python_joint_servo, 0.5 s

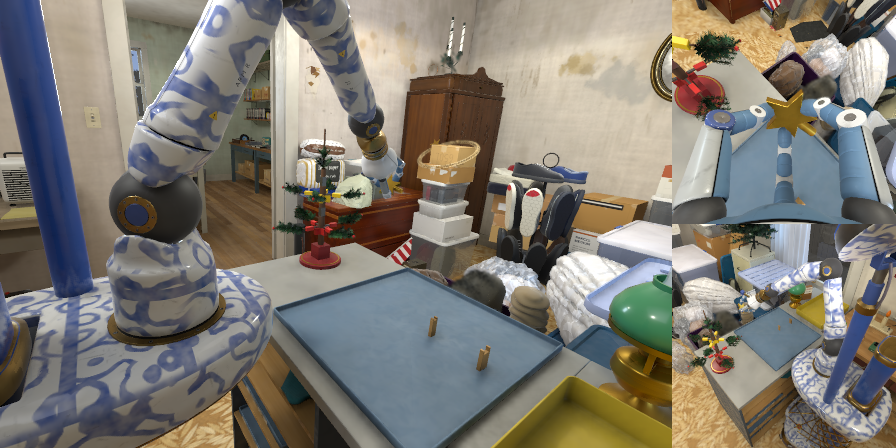R joints 35 23 49 114 24 4 50, 624 134 303, 67 37 -65, 41 -91 -10, 32, tips 0 -21 146, 25 14 146, -18 12 145. Torso joints 577. Base. Camera 0 -496 456, 57 77 -29, 81 -58 5
arm.servo_j([0.611, 0.402, 0.856, 1.995, 0.418, 0.066, 0.865])
arm.gripper.move(0.032)
arm.move_thumb(0.000, -0.021, 0.146)
arm.move_index(0.025, 0.014, 0.146)
arm.move_middle(-0.018, 0.012, 0.145)
torso.move(0.577)
base.move(0.000, 0.000, 0.000)

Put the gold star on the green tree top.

arm.servo_j([0.659, 0.363, 1.327, 2.174, 0.727, -0.652, 1.403])
arm.gripper.move(0.017)
arm.move_thumb(0.000, -0.016, 0.143)
arm.move_index(0.013, 0.006, 0.141)
arm.move_middle(-0.013, 0.012, 0.144)
torso.move(0.579)
